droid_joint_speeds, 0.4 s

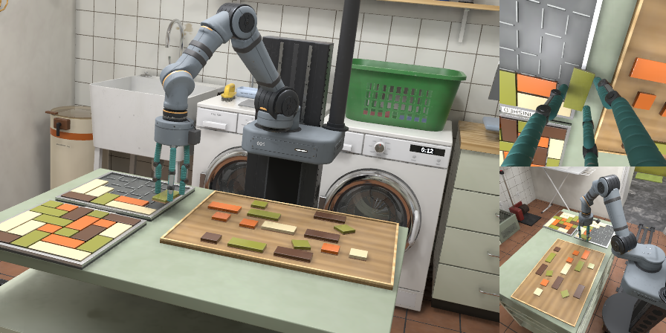R joints -10 43 31 110 -12 45 -100, 513 -165 55, 0 -1 -100, -83 56 0, 58. Torso joints 704. Camera 1891 456 573, -92 -27 -27, -31 95 9

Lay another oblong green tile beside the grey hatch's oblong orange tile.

[0.13, -0.03, 0.12, -0.08, 0.04, -0.04, -0.25, 0.62, 0.000]
